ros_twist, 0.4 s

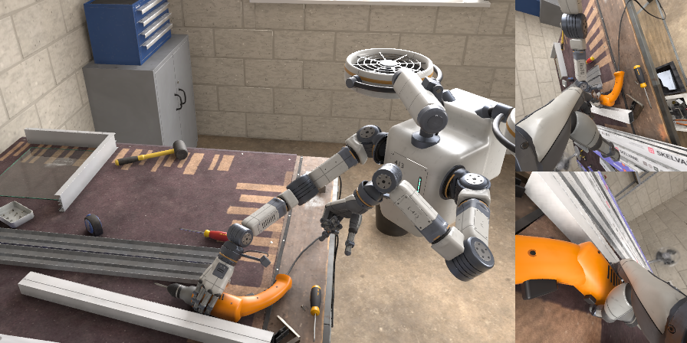R 687 -179 19, 27 -20 -94, 83 55 12, 54, tips 14 17 124, 21 85 125, 4 87 125, -13 88 122, -28 87 109. L 456 75 303, 61 16 -78, 14 94 30, 71, tips 15 12 123, 15 -104 124, 6 -44 74, -10 -40 66, -21 -39 59. Camera 1176 776 1122, -49 -70 -52, -81 58 -2

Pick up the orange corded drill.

right_twist: {linear: {x: -0.002, y: 0.000, z: 0.040}, angular: {x: 0.09, y: 0.04, z: 0.00}}
right_gripper: {position: 0.039}
right_thumb: {thumb_x: 0.000, thumb_y: 0.000, thumb_z: 0.000}
right_index: {index_x: 0.000, index_y: 0.000, index_z: 0.000}
right_middle: {middle_x: 0.000, middle_y: 0.000, middle_z: 0.000}
right_ring: {ring_x: 0.000, ring_y: 0.000, ring_z: 0.000}
right_little: {little_x: 0.000, little_y: 0.000, little_z: 0.000}
left_twist: {linear: {x: 0.000, y: 0.000, z: 0.000}, angular: {x: 0.00, y: 0.00, z: 0.00}}
left_gripper: {position: 0.071}
left_thumb: {thumb_x: 0.000, thumb_y: 0.000, thumb_z: 0.000}
left_index: {index_x: 0.000, index_y: 0.000, index_z: 0.000}
left_middle: {middle_x: 0.000, middle_y: 0.000, middle_z: 0.000}
left_ring: {ring_x: 0.000, ring_y: 0.000, ring_z: 0.000}
left_little: {little_x: 0.000, little_y: 0.000, little_z: 0.000}
